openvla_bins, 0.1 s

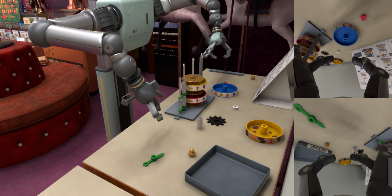R 51 60 896, 54 71 45, -6 -50 86, 33, tips 0 -26 129, 23 98 133, 0 25 130, -23 103 129. L 419 -226 1351, 9 99 -9, 98 -7 20, 42, tips 0 31 129, 23 -102 129, 0 -29 130, -23 -99 132. Base. Camera 1385, -6 -90 -43

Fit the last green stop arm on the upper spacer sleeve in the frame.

121 146 118 128 125 127 67 128 128 128 128 128 128 128 128 128 128 128 128 128 128 128 128 128 128 84 128 128 128 128 128 128 128 128 128 128 128 128 128 128 128
